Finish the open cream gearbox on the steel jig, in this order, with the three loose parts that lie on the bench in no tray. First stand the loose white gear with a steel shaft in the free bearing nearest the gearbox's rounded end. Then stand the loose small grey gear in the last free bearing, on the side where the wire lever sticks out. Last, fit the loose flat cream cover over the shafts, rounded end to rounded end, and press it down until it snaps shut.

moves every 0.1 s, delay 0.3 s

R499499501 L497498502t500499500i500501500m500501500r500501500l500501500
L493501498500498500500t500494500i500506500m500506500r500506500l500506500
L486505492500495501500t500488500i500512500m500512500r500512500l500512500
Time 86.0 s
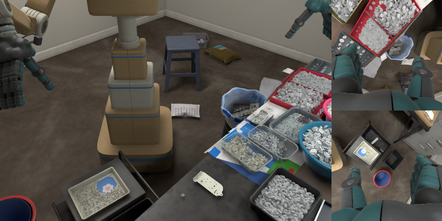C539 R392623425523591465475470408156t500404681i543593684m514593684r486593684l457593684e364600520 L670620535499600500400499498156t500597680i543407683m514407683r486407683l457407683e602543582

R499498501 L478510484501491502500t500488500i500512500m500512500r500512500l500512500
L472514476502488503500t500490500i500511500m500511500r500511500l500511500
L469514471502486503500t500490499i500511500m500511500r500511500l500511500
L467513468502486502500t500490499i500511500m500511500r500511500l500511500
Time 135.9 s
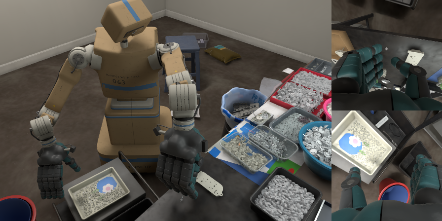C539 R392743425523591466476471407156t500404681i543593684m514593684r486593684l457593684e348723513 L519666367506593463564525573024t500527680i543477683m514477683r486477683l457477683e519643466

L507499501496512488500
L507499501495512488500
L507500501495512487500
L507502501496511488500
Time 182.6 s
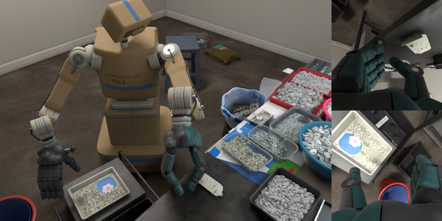C539 R392743425523591466476471407156t500404681i543593684m514593684r486593684l457593684e349723513 L518671370503575434600501506012t500521681i543483683m514483683r486483683l457483683e532679471

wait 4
L500499501
L500499500
hold
L501499499
L501498499
L500498498
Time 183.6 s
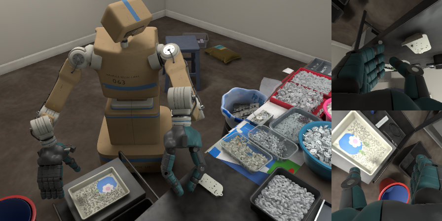C539 R392743425523591466476471407156t500404681i543593684m514593684r486593684l457593684e349723513 L518671370503575434600501506012t500521681i543483683m514483683r486483683l457483683e532679471

L500497498
hold
hold
hold
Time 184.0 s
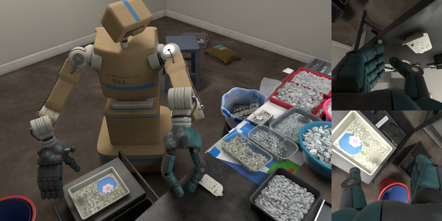C539 R392743425523591466476471407156t500404681i543593684m514593684r486593684l457593684e349723513 L518671369503575434600501506012t500521681i543483683m514483683r486483683l457483683e532678470

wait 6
L501489502
L500482503
L496487511500500499500
L493499520500500498500
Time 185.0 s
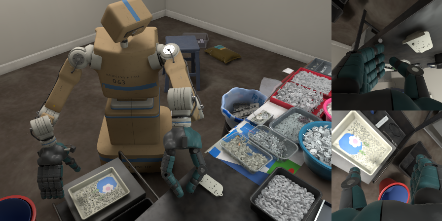C539 R392743425523591466476471407156t500404681i543593684m514593684r486593684l457593684e349723513 L518671369503575434600501506012t500521681i543483683m514483683r486483683l457483683e531678470

L492506524500500498500
L492508524500500498500
L492510522500500498500
L494512517500500498500
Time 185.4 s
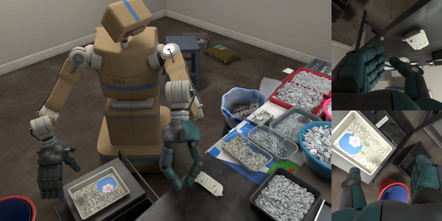C539 R392743425523591466476471407156t500404681i543593684m514593684r486593684l457593684e349723513 L516667373504575434600500506012t500521681i543483683m514483683r486483683l457483683e531677470

L497516510
L500517504
L501510501
L500502501
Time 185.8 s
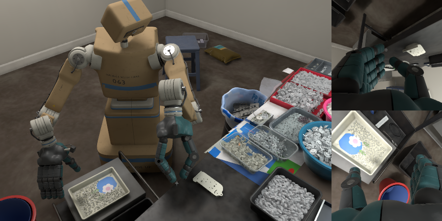C539 R392743425523591466476471407156t500404681i543593684m514593684r486593684l457593684e349723513 L513672382506574433600496506012t500521681i543483683m514483683r486483683l457483683e531686473

hold
hold
hold
hold
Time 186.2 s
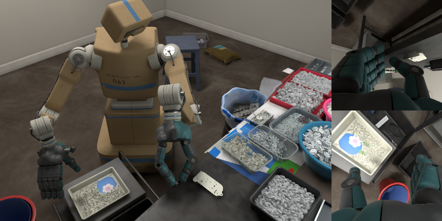C539 R392743425523591466476471407156t500404681i543593684m514593684r486593684l457593684e349723513 L513677383507574434600496506012t500521681i543483683m514483683r486483683l457483683e531690474

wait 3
L501500500
L501502499
L500503499
L500502499
hold
